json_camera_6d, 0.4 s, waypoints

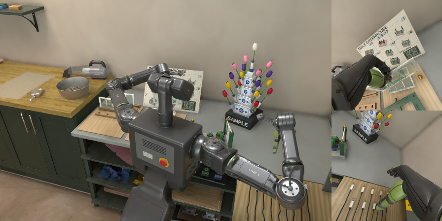R 521 156 1272, 1 85 53, 54 -45 71, 96, tips 15 -12 123, 21 106 124, 4 106 125, -13 107 122, -28 104 102. L 15 -130 1767, 2 82 57, -11 57 -82, 0, tips 15 -39 124, 24 -53 126, 7 -53 125, -10 -43 56, -22 -42 51. Base. Camera 1065, -1 -85 -53
{"right": {"position": [0.521, 0.156, 1.272], "rotation": [-0.839, -0.278, 0.468, 0.544, -0.446, 0.710], "gripper": 0.096, "thumb": [0.015, -0.012, 0.123], "index": [0.021, 0.106, 0.124], "middle": [0.004, 0.106, 0.125], "ring": [-0.013, 0.107, 0.122], "little": [-0.028, 0.104, 0.102]}, "left": {"position": [0.015, -0.130, 1.767], "rotation": [0.993, 0.050, -0.104, -0.115, 0.566, -0.816], "gripper": 0.000, "thumb": [0.015, -0.039, 0.124], "index": [0.024, -0.053, 0.126], "middle": [0.007, -0.053, 0.125], "ring": [-0.010, -0.043, 0.056], "little": [-0.022, -0.042, 0.051]}, "base": [0.000, 0.000, 0.000]}

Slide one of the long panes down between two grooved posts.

{"right": {"position": [0.522, 0.157, 1.272], "rotation": [-0.839, -0.279, 0.467, 0.544, -0.447, 0.710], "gripper": 0.096, "thumb": [0.015, -0.012, 0.123], "index": [0.021, 0.106, 0.124], "middle": [0.004, 0.106, 0.125], "ring": [-0.013, 0.107, 0.122], "little": [-0.028, 0.104, 0.102]}, "left": {"position": [0.136, -0.102, 1.684], "rotation": [0.999, 0.016, -0.050, -0.050, 0.576, -0.816], "gripper": 0.000, "thumb": [0.017, -0.051, 0.120], "index": [0.022, -0.046, 0.123], "middle": [0.005, -0.046, 0.122], "ring": [-0.010, -0.043, 0.056], "little": [-0.022, -0.042, 0.051]}, "base": [0.000, 0.000, 0.000]}
